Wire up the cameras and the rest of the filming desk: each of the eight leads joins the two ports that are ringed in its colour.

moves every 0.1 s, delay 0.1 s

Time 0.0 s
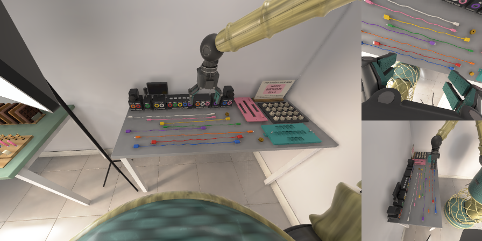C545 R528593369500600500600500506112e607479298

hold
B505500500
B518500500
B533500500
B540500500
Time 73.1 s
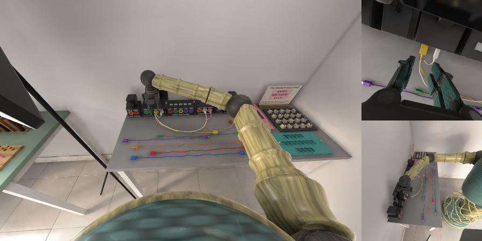C545 R458636402499600503600501505042e571596361

R549497486500527500500e550490491
R553500486500528500500e550500488
R554501486499528499500e550505485
R554501486499528499500e549504483
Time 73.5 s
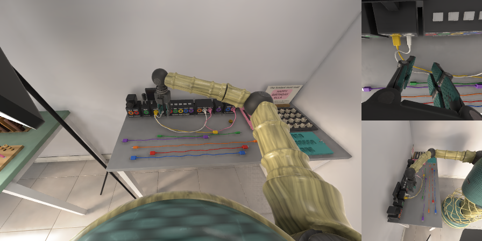C545 R477633397500600504595501469042e591591358

R554501486499528500500
R555501486499528500500e550485479
R555501486499528499500e549483477
R554501485499528499500e547494474
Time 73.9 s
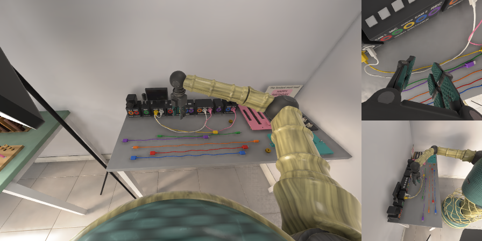C545 R501633391501600504574501433042e613589349

R554501486499528499500e545500472
R555501486499528499500e544499470
R554502485499527499500e544500467
R552501486499527499500e540499467
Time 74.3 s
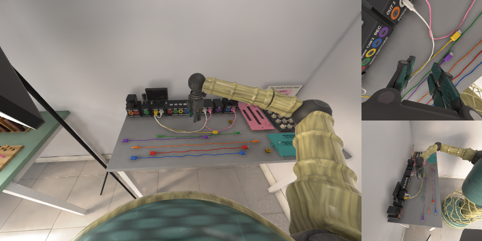C545 R525634385503600502540501408042e634587337

R545505488500525499500e535500469
R538512490500521499500e529505472
R529518493499512500500e522507477
R522523494e516507482
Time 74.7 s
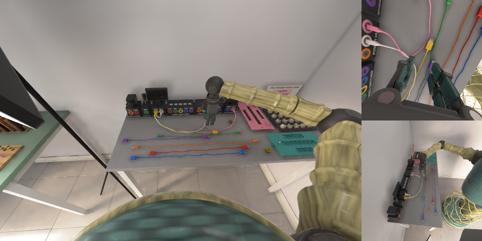C545 R545637379504600501504501400042e649588323

R514523496e510508488
R509518497500500499500e505508493
R504510499e502504497
R501505499
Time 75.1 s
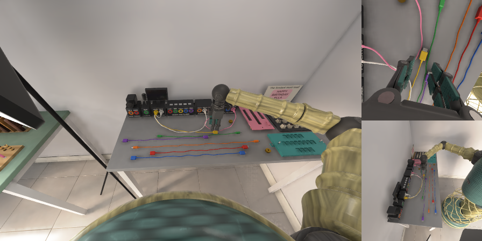C545 R552646378504600500500500400042e654592317

hold
hold
hold
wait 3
R500509501500500500486
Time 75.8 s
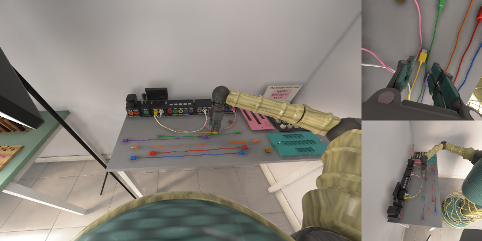C545 R553647378504600500500500400042e655592317

R501518502500500501500
R501521501
R501520501
R500515500e501509498
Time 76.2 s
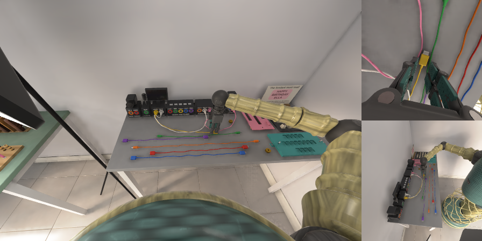C545 R553654378503600500500500400028e655594316

R500509500
R500505500
hold
hold
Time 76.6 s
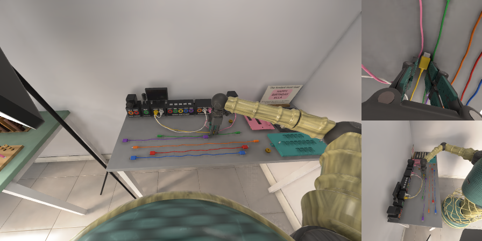C545 R553658378503600500500500400028e655596316

R499500500500501500472
hold
hold
hold
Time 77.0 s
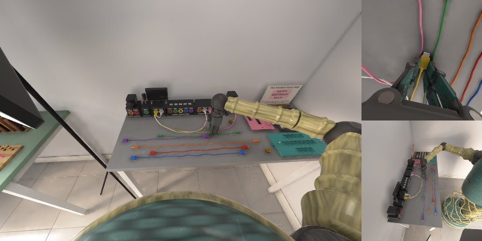C545 R553658379503600500500500400019e655596316

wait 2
R498488500
R497475501
R495464503e497489505
R493461503500499500500e495488507
